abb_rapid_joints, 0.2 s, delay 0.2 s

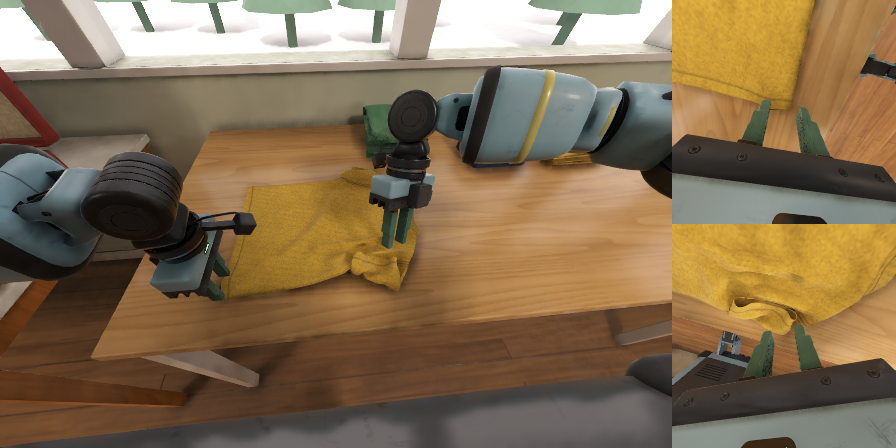R joints 134 32 -105 94 123 -90 29, 460 -140 71, -42 8 -90, 43 -86 -28, 27. L joints 122 48 -89 128 90 -91 -10, 410 183 46, 0 0 -100, -100 -1 0, 34. Torso joints 320. Base. Head -5 50. Camera 218 -7 416, 64 -6 -77, -9 -100 0
T_ROB_R: MoveAbsJ [134.2,32.2,-105.1,94.3,123.2,-89.6,28.7], vmax, fine, tool0;
T_ROB_R: g_MoveTo 27.2;
T_ROB_L: MoveAbsJ [121.9,48.1,-88.8,127.6,89.6,-90.7,-10.2], vmax, fine, tool0;
T_ROB_L: g_MoveTo 34.3;
Set_torso [320.1];
Set_base [0.0,0.0,0.0];
Set_head [-5.1,50.1];

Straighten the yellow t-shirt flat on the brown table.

T_ROB_R: MoveAbsJ [136.4,33.7,-107.2,99.3,120.6,-86.0,43.5], vmax, fine, tool0;
T_ROB_L: MoveAbsJ [121.3,48.2,-89.1,127.8,88.7,-90.3,-10.1], vmax, fine, tool0;
Set_base [0.1,-0.1,0.0];
